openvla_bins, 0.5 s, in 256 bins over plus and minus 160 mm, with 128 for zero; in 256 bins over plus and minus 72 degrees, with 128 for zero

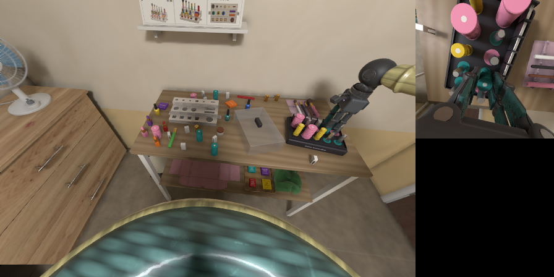R 568 -73 683, 0 64 77, 29 -74 61, 27. Camera 582, 0 -64 -77

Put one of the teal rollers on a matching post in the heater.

128 129 128 128 128 128 103
